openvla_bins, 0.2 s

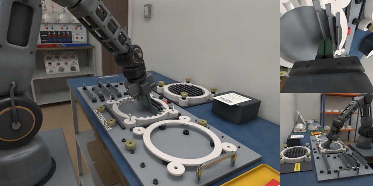R 25 31 722, 32 80 51, 82 -50 27, 2. Base. Camera 1129, 3 -94 -35

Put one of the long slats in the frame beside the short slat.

128 131 129 128 128 128 0 128 128 128
